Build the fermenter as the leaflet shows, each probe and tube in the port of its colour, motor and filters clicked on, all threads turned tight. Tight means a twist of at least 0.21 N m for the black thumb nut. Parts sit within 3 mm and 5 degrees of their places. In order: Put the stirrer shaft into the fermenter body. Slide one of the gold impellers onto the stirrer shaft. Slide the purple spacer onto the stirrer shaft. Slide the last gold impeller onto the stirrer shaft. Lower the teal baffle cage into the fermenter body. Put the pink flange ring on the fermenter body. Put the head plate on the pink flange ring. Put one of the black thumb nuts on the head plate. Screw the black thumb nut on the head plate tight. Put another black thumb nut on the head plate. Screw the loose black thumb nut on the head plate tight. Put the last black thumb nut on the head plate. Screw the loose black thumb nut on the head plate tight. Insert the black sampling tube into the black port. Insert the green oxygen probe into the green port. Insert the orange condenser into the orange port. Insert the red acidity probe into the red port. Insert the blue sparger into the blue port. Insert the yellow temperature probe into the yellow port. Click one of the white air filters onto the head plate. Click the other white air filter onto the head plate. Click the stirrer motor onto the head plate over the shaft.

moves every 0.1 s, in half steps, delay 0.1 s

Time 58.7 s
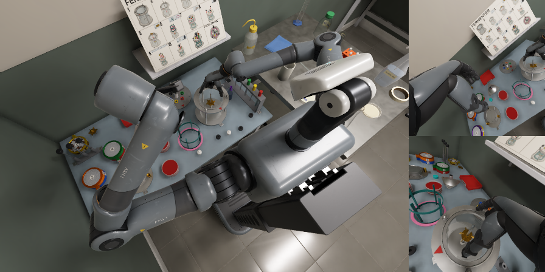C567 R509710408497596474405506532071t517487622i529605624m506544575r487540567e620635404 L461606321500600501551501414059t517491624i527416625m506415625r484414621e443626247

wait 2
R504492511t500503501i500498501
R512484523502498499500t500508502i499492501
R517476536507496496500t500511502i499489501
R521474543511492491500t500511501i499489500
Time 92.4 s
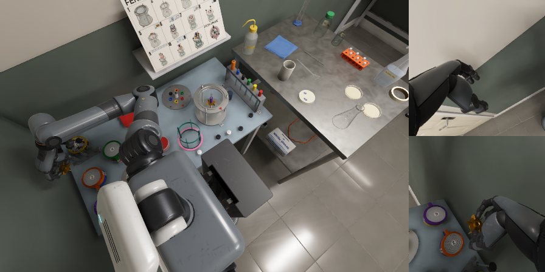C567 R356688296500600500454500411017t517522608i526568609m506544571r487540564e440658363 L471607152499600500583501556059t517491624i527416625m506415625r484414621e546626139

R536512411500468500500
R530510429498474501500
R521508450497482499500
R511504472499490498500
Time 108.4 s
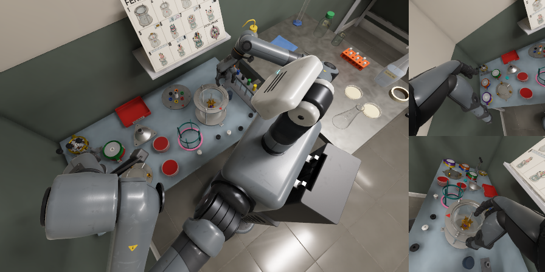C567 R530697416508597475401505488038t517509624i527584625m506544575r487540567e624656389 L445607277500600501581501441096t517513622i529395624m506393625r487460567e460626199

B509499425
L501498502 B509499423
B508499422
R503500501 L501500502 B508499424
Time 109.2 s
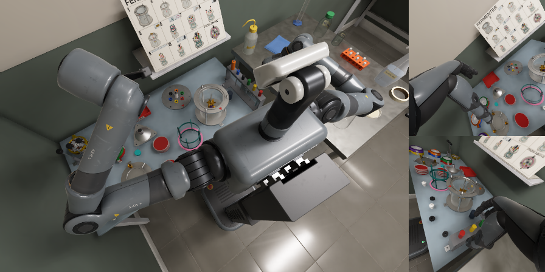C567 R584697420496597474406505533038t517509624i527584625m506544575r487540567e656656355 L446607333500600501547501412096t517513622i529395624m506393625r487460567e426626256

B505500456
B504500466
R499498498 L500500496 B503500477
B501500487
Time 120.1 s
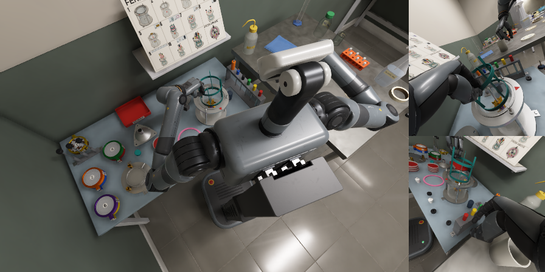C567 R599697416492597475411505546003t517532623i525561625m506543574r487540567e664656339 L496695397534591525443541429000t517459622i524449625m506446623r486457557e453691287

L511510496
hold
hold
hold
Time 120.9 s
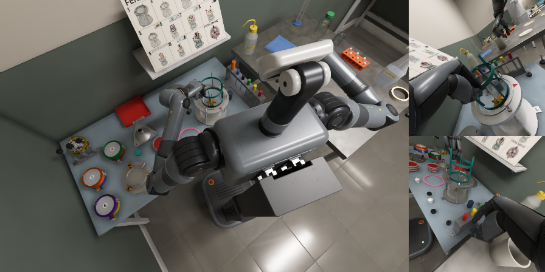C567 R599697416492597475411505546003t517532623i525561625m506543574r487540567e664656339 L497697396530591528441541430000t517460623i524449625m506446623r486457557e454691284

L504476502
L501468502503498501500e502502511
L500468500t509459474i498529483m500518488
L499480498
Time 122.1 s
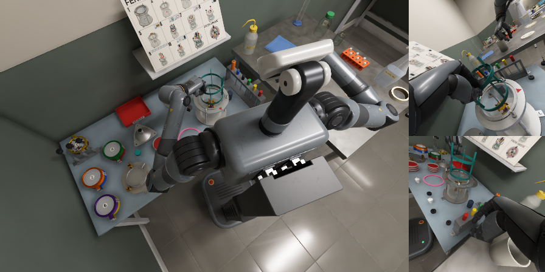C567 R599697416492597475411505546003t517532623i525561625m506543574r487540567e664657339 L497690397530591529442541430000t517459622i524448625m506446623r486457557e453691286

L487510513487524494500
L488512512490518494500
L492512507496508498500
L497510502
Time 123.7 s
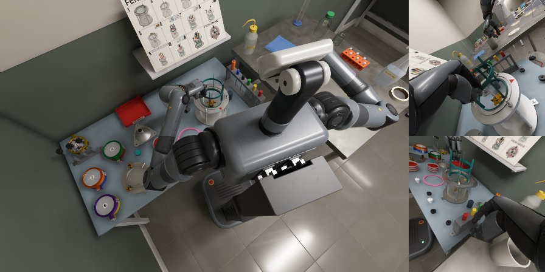C567 R599697416492597475411505546003t517532623i525561625m506543574r487540567e664657339 L497698397526593526431537438000t517459622i524448625m506446623r486457557e451690288

Li498530483m500518489
R484496505502502499500 L499508498
R458492516506504499500 L499526498
R432488527511506498500 L499540498499498498500
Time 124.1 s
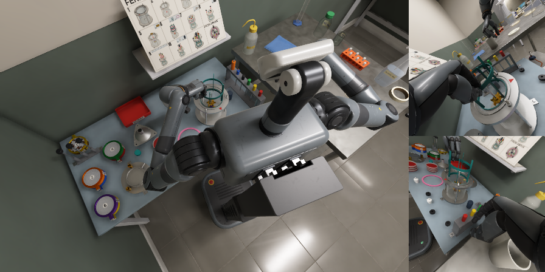C567 R597697417493597476412505547003t517532623i525561625m506543574r487540567e664656340 L497699397526593526431537438000t517459622i524448625m506446623r486457557e451690288

R412484536515506498500 L499548498
R402482540515508498500 L499546498
R398482535515508498500 L499542498502498499500
R395484530515508498500 L499528498
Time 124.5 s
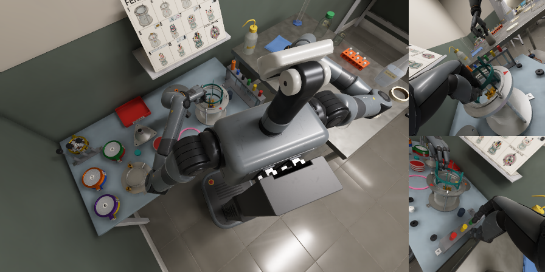C567 R578694425494599486414502551003t517532623i525561625m506543574r487540567e661655352 L497709397527593526432537437000t517459622i524448625m506446623r486457557e453691285

R394484526513508499500 L499512498t508461476i498531482
R392486518513508499500e445530572
R391488512514508496500e435540567
R388488504514508496500 Le505502501
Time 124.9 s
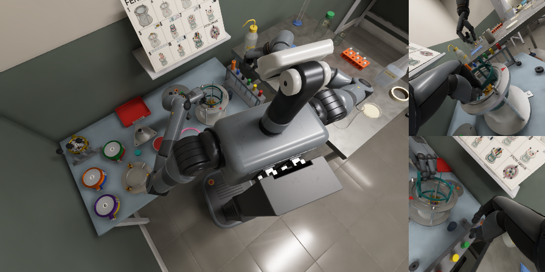C567 R555691431496600496417499556003t517532623i525561625m506543574r487540567e652658369 L497712397526593526432537437000t517459622i524448625m506446623r486457557e454691284

R388490495515506498500
R390494484515506498500
R393498473514508496500
R397502464514508496500
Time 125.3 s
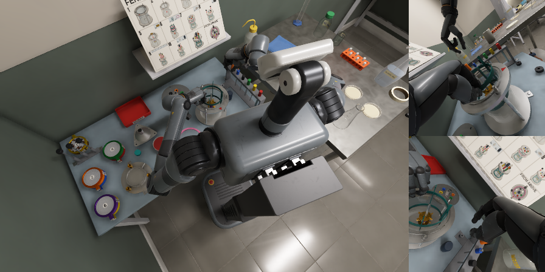C567 R531689430499600507420495560003t517532623i525561625m506543574r487540567e635666382 L497712397526593526432537437000t517459622i524448625m506446623r486457557e454691284

R406510456514508496500
R428520461511506498500
R461532477506502499500
R488528491 L502498499
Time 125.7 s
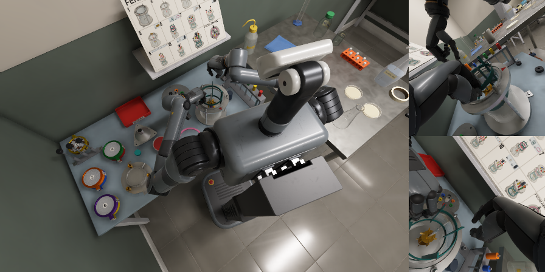C567 R512693422503599515423492564003t517532623i525561625m506543574r487540567e617673388 L496712397526593526432537437000t517459622i524448625m506446623r486457557e454691284

R499514498
R502504499
hold
hold
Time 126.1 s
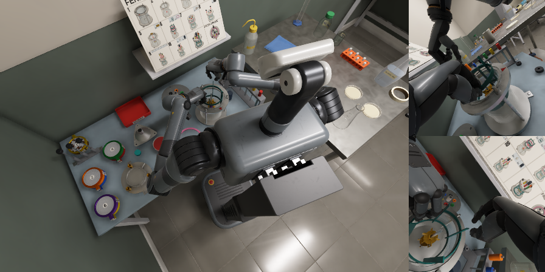C567 R512696421503599516423492563003t517532623i525561625m506543574r487540567e616674387 L497712397526593526432537437000t517459622i524448625m506446623r486457557e454691284

hold
hold
hold
R499514498
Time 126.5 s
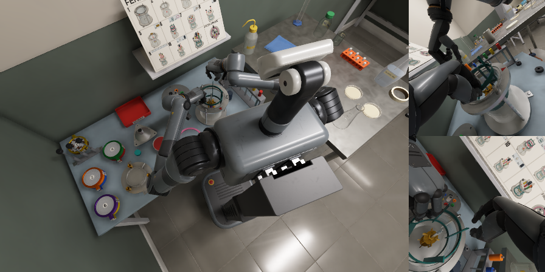C567 R512696421503599516423492563003t517532623i525561625m506543574r487540567e616674387 L497712397526593526432537437000t517459622i524448625m506446623r486457557e454691284

R497528495
R498532497
R499528498
R501516497
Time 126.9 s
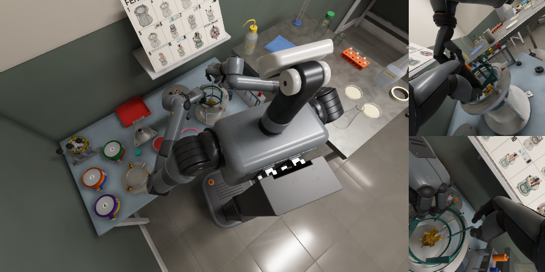C567 R511700421503599516423492563003t517532623i525561625m506543574r487540567e616676386 L497712397526593526432537437000t517459622i524448625m506446623r486457557e454691284

R502504499
Lt507461477
Rt500502500i500497500
Rt500505500i499495500
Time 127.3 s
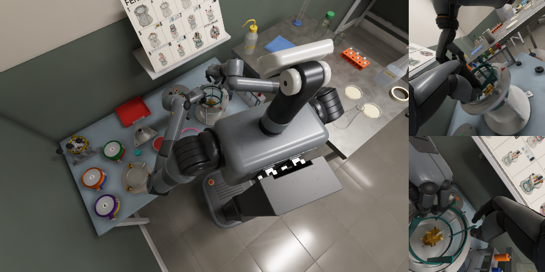C567 R511703421503599516423492563003t517532623i525561625m506543574r487540567e616676385 L497712397526593526432537437000t517459622i524448625m506446623r486457557e454691284

hold
Rt500504500i499494500
Rt500504500i499494500
Rt500504500i499494500
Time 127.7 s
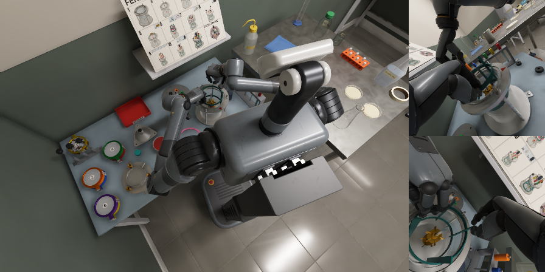C567 R511703421503599516423492563000t517537624i524555625m506543574r487540567e616676385 L497712397526593526432537437000t516460622i524449625m506446623r486457557e454691284

Rt500505500
Rt501502499i500495498
Rt501507497i499493497m500500498r500500498
Rt502511496i499490496m500500497r500500497
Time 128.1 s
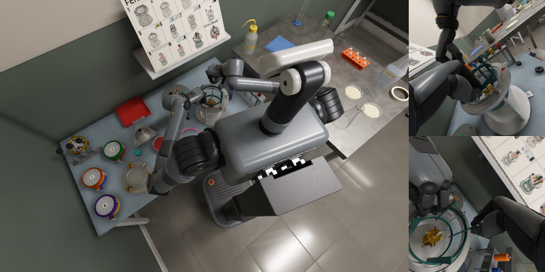C567 R511703421503599516423492563000t516538624i524551625m506543574r487540567e616676385 L497712397526593526432537437000t516460622i524449625m506446623r486457557e454691284

Rt502513496i499492497
Rm500500497r500500497 L502500499500500500500t506469484i498524487m500514492
Rt503512496i500494497m500500497r500500497 L500498500t502489496i499509496m500505497
Rm500500497 L500496500t500501500i500499500m500499500
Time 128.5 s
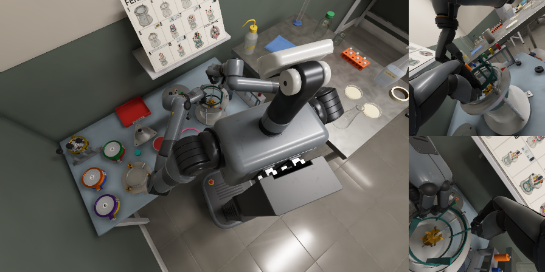C567 R511703421503599516423492563000t516538624i524549624m506543571r487540563e616676385 L497713397526593526432537437000t516460623i524449625m506446623r486457557e454691284

Rm500500497r500500497 Lt500501500i500499500m500499500
L501496497t500501500i500498500m500498500
Rm500500497r500500497 L499492498t500501500i500498500m500498500
L499488498t500505499i501494499m500494499r500501502
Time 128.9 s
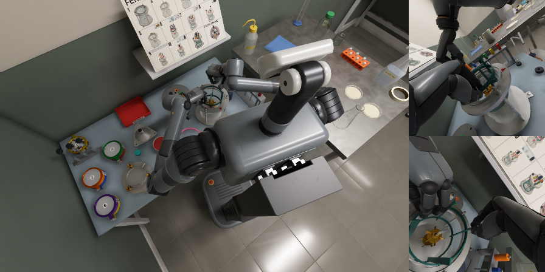C567 R512703421503599516423492563000t516537624i524549624m506543568r487540560e616676385 L497712397526593526432537437001t516463623i524446625m506444624r486457557e454691284

L493478492t500510500i501486499m500489500r500501505
R500502500m500501498r500501498 L482472485t501508500i501490499m500492500r500503507
R500518500 L463478469t501505501m500496501r500502507
R500536500 L447490455r500501505
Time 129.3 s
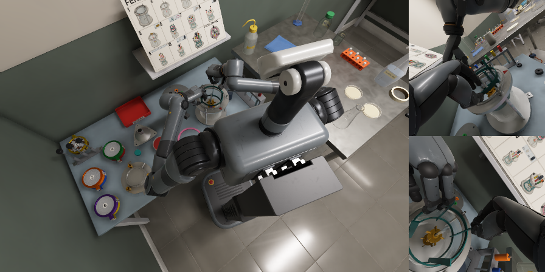C567 R511704421503599516423492563000t516537624i524549624m506544565r487541558e616677385 L494707394526593527432537437019t517471623i525435624m506434624r487459562e453690283

R500544500m500501499r500502499 L447496455r500500503
R500544500 L458496465
R503542501 L477498481r500500501
R503534501 L492500495
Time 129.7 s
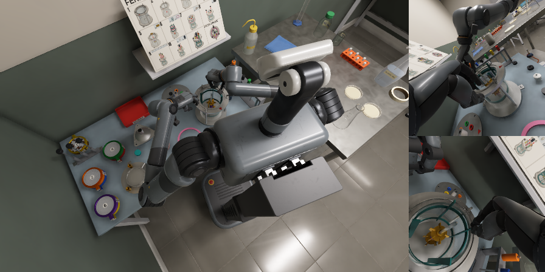C567 R511713421503599516423492563000t516537624i524549624m506545564r486543556e617679382 L483706386526593527432538437020t517471624i525435624m506435624r487460566e450686273

R500528500
R500524500
R500524500e501502497
R500524500e501500497
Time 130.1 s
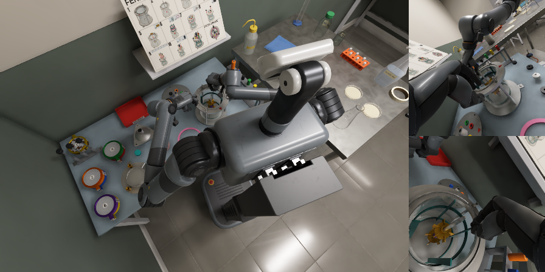C567 R511720421503599515423492563000t516537624i524549624m506545564r486543556e617681380 L483706386526593526432537437020t517471624i525435624m506435624r487460566e450685272

R502514499 Le505504501
hold
hold
hold
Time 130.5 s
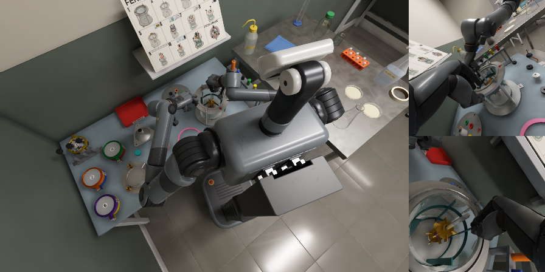C567 R511722421503599516423492563000t515538623i524549624m506545564r486543556e617681379 L483706386526593526432537437020t517471624i525435624m506435624r487460566e450686272

hold
Rt502506498i500497499
Rt501500500i500501500
Rt500499500
Rt500498500i500501501
Rt500498500i500502501
Rt500497500i500503501
Rt501494500i501511500m500499504r500499504
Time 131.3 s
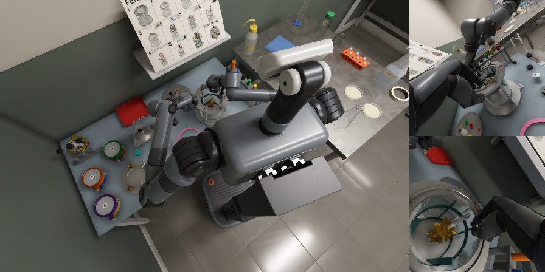C567 R512722421503599516423492563000t515535624i524551625m506545564r486543556e617681379 L483706386526593526432537437020t517471624i525435624m506435624r487460566e450686272

Rt501496500i501509500m500500506r500497506
Rt501499500i500506499m500500506r500498507
Rt501502500i501505501m500500506r500499506
Rt501503500i501505501m500499505r500500505
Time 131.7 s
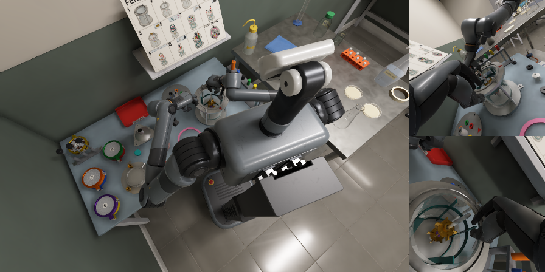C567 R512722420503599516423492563003t516531624i524556624m506545569r487540562e617681379 L483706385526593526432537437020t517471624i525435624m506435624r487460566e450686272

Rm500499504
Ri500506501
Rm500500501
Ri501507502m500500501
Ri501507502 Lt500501500i500498501m500501500
Ri501507502 Lt499510502i501488503m500507496
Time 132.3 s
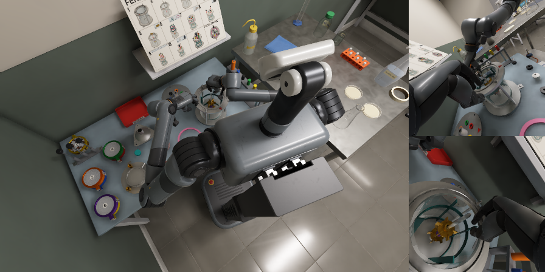C567 R512722420503599516423492563000t517534624i524557624m506544574r487540566e618681379 L483706385526593526432537437020t517471624i525435624m506435624r487460566e450686272

Ri501507502 Lt499524502i502474503m500520477
R499502505 Lt500535499i503466499m500521460
Ri501507501 Lt501533496i503472496m500513461
Lt501521496m500502474
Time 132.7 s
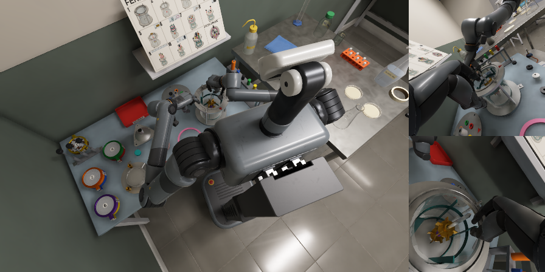C567 R512722420502599516423492563001t517534624i525558625m506544575r487540566e618681379 L483706385526593526432537437043t516492626i527411628m506454603r487460566e450686272

Lm500500488
Ri501508502 Lm500500495
Lm500500497
Lt500501500
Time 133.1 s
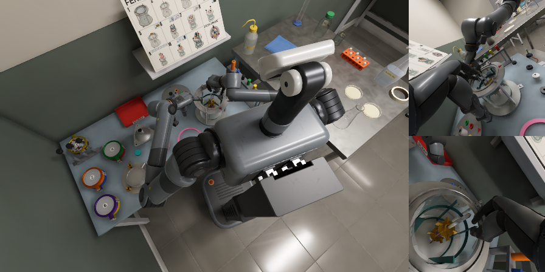C567 R512722420502599516423492563001t517534624i524558624m506544575r487540566e618681379 L483706385526593526432537437070t517512622i529395624m506456577r487460566e450686272

hold
hold
hold
R499478505 L495508499497506502500t500495502i499511502
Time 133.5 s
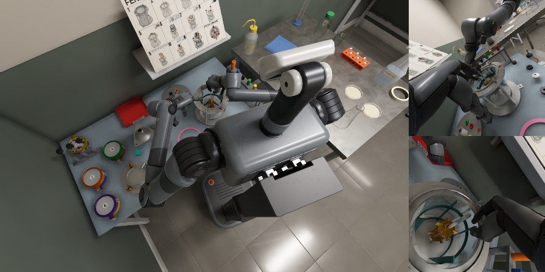C567 R512722420502599516423492563001t517534624i525559625m506544575r487540566e618681379 L483706385526593526432537437071t517513622i529395623m506456575r487460566e450686272

R499452505 L488516496496512505500t500489502i499516501
R499442505 L484518496494514506500i499515498
R503446505i500500501 L483518494494516506500t500490501i499512493
R521458511496500500500i500495499 L482518490496516505500t500491497i499511486
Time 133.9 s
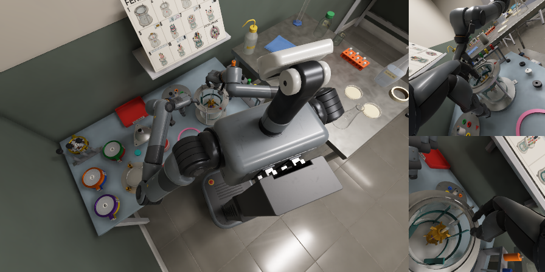C567 R512712421503599516423492563004t517534624i525566626m506544575r487540566e617679381 L481709384525595521425533442053t517503624i527411623m506456575r487460566e448684274

R541476522491500501500i500494499 L483518487496514505500t500490492i499511487
R564498537489500502500 L483522487495514508500t500489488i499510491
R578518544488500503500i500498499e566468489 L483526487495516508500t500488486i499510497
R584528548486500504500 L483530487495516508500t500489490i499510499
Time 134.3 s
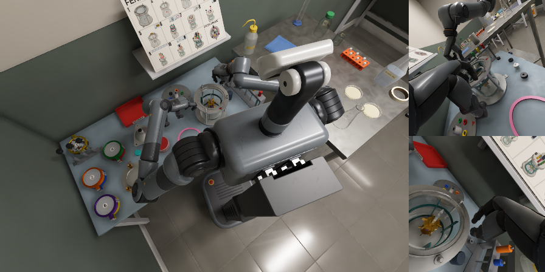C567 R522709426502600509423496564002t517534624i525560625m506544575r487540566e624675382 L476714381523596515418527450033t517490615i527425610m506456575r487460566e445682276

R583528546487500501500 L485532486497516507500t500490495i499505500
R566524537491500501500 L485532483497516507500t500491498i500505499
R545516529496500500500 L484534484495514508500
R524510516 L484536484495514508500t501491497i499511495m500500498r500500498
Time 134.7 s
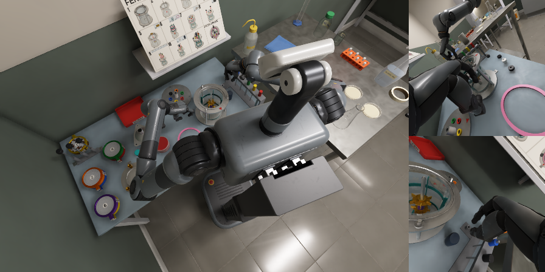C567 R538715435500600501423500564001t517534624i525559625m506544575r487540566e636668379 L473721378519598510411521460017t517478608i526433609m506456575r487460566e442681278

R508502505 L486536485497516507500t500501500i500501500m500501500r500500501
R501500502500500500500 L485538483497516507500t500499500m500500501r500500501
L485540483497514507500i500497502m500500501r500500501
L486538485498514508500t501491497i500508496m500500498r500500498
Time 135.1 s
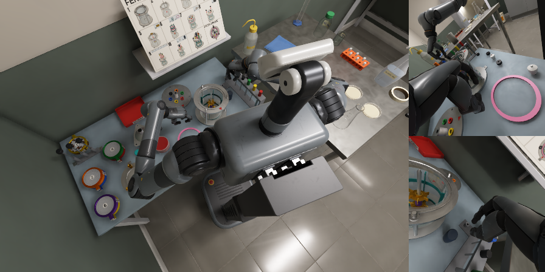C567 R540716437500600500423500564001t517534624i525559625m506544575r487540566e638667378 L469730374515599505406516470012t518475607i526436608m506456575r487460567e441680279

L486540485498516508500t500499500i500499500m500499500r500500499
L485540486498516508500t499500501i500497501m500500501r500500501
L486540485498514508500t499503502r500500501
L486540485498514508500
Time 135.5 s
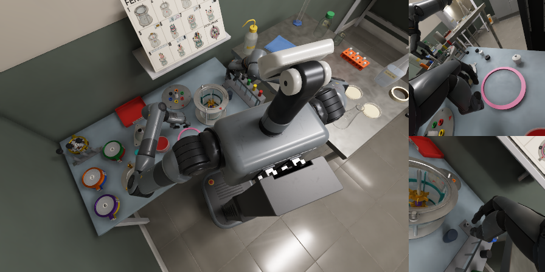C567 R540716437500600500423500564001t517534624i525559625m506544575r487540566e638667378 L466739371509600502402509481009t517472607i526436608m506456575r487460566e440680281

L486542485500516507500
L487540487500514507500
L487538489499512505500
L489532490499512505500
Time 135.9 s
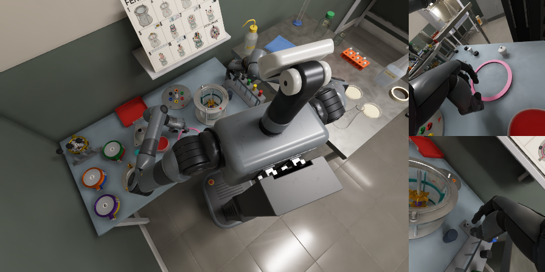C567 R540716437500600500423500564001t517534624i525559625m506544575r487540566e638667379 L463748368504600501400504492010t517473608i526435609m506456575r487460567e440680283

L490526492499510505500
L493522492500506504500
L494516494500504504500
hold
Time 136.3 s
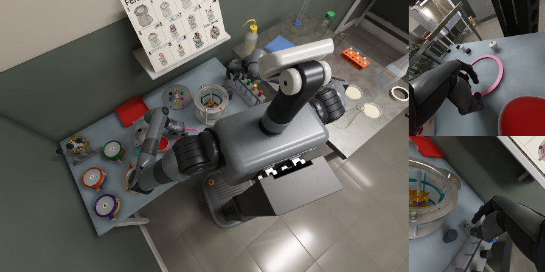C567 R540716437500600500423500564001t517534624i525559625m506544575r487540566e638667379 L461753366500600500400500498010t517473608i526435609m506456575r487460567e440681285

L500502500500502500500
L500500500
hold
hold
L497510507
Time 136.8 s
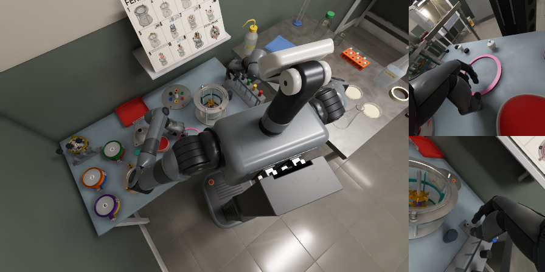C567 R540716437500600500423500564001t517534624i525559625m506544575r487540566e638667379 L460754366500600500400500499010t517473608i526435609m506456575r487460567e440681285

L496522512
R500500500 L497528511
L498528504
L500518500
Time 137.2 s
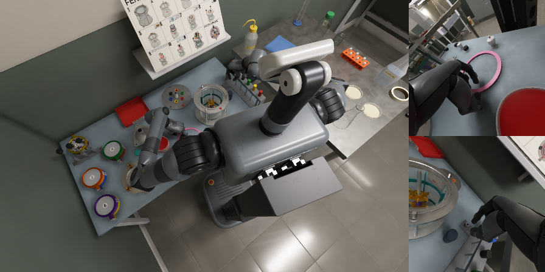C567 R540716437500600500423500564001t517534624i525559625m506544575r487540566e638667378 L460758368500600500400500499010t517473608i526435609m506456575r487460567e441682288

hold
hold
Lt500497500i500502500
Lt500495500i499504500
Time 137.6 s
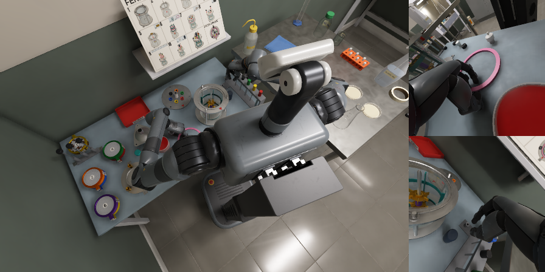C567 R540716437500600500423500564001t517534624i525559625m506544575r487540566e638667378 L460760368500600500400500499010t517473608i526435609m506456575r487460567e442683289

hold
Li499505500
Li499505500
Lt500499500
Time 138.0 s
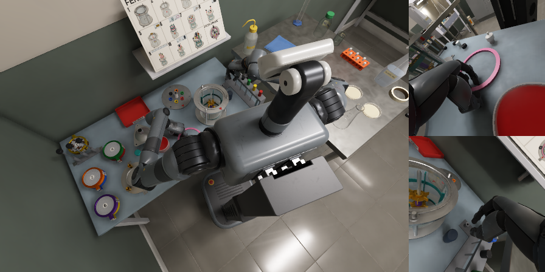C567 R540716437500600500423500564001t517534624i525559625m506544575r487540566e638667378 L460760368500600500400500499004t517468608i525439609m506456575r487460567e442683289

Lt500498500i500505500
Lt500497500i500505500
Lt500496500i500505500
Lt500500499i500501500
